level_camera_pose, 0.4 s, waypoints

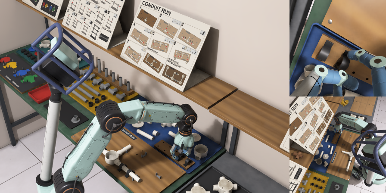R 182 1255 1259, 0 100 0, -69 0 72, 42, tips 0 27 108, 26 15 147, -26 15 147. Base. Camera 1294, 0 58 81, 100 0 0
R545814565500600500431500572042t500500500i500500500m500500500 B500500500

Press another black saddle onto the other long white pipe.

R545815565500600500431500572042
